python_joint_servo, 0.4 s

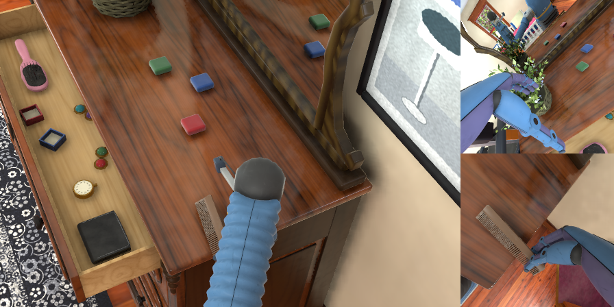R joints 98 41 -76 92 -91 103 -126, 747 -201 23, -60 4 -80, 80 -5 -60, 3, tips 15 28 144, 22 45 142, 6 46 141, -11 46 137. L joints 78 62 -20 100 68 -108 20, 678 564 251, 0 0 -100, -100 0 0, 116, tips 15 27 139, 23 -111 142, 6 -111 142, -11 -112 137. Torso joints 221. Camera 440 -726 1058, 32 56 -77, 89 -46 4
right.servo_j([1.706, 0.709, -1.323, 1.599, -1.595, 1.789, -2.194])
right.gripper.move(0.003)
right.move_thumb(0.015, 0.028, 0.144)
right.move_index(0.022, 0.045, 0.142)
right.move_middle(0.006, 0.046, 0.141)
right.move_ring(-0.011, 0.046, 0.137)
left.servo_j([1.366, 1.078, -0.350, 1.753, 1.190, -1.880, 0.342])
left.gripper.move(0.116)
left.move_thumb(0.015, 0.027, 0.139)
left.move_index(0.023, -0.111, 0.142)
left.move_middle(0.006, -0.111, 0.142)
left.move_ring(-0.011, -0.112, 0.137)
torso.move(0.221)

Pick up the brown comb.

right.servo_j([1.754, 0.663, -1.323, 1.634, -1.712, 1.716, -2.170])
right.gripper.move(0.000)
right.move_thumb(0.016, 0.043, 0.143)
right.move_index(0.020, 0.035, 0.137)
right.move_middle(0.006, 0.044, 0.140)
right.move_ring(-0.010, 0.044, 0.137)
left.servo_j([1.366, 1.078, -0.350, 1.752, 1.191, -1.879, 0.340])
